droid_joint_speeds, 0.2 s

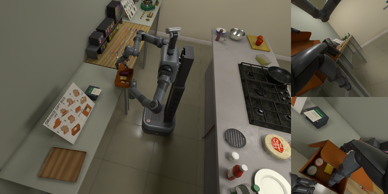R joints 83 43 -67 120 68 -95 93, 486 37 1061, -20 -1 -98, 98 -1 -20, 96, tips 17 -10 123, 29 103 124, 6 103 125, -18 103 121. L joints 9 76 -40 127 142 -32 -92, 354 81 862, 8 -59 -80, -10 80 -60, 96, tips 17 13 122, 29 -102 125, 6 -107 125, -18 -107 121. Torso joints 659. Base. Camera 181 1247 2161, 2 -62 -78, -99 -13 7

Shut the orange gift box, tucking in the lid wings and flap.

[0.00, -0.03, -0.03, -0.20, -0.03, 0.04, -0.08, 0.01, 0.000, 0.000, 0.000, 0.000, 0.000, 0.000, 0.000, 0.000, 0.000, 0.000, 0.000, 0.000, 0.28, -0.11, -0.12, -0.26, 0.06, -0.20, 0.00, 0.00, 0.000, 0.000, 0.000, 0.000, 0.000, 0.000, 0.000, 0.000, 0.000, 0.000, 0.000, 0.000, 0.001, 0.000, 0.000, 0.00]
